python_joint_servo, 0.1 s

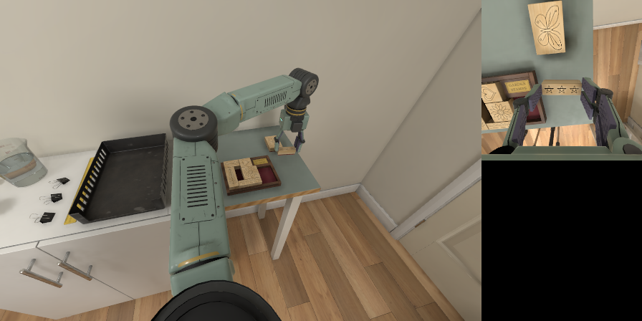R joints -1 101 91 74 79 92 -61, 720 -364 78, 1 1 -100, -21 -98 -1, 69. Torso joints 619. Camera 234 -25 552, 68 -21 -70, -30 -95 0
arm.servo_j([-0.010, 1.766, 1.595, 1.285, 1.387, 1.605, -1.064])
arm.gripper.move(0.069)
torso.move(0.619)

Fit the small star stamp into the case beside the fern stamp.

arm.servo_j([-0.075, 1.768, 1.568, 1.358, 1.386, 1.619, -0.925])
arm.gripper.move(0.060)
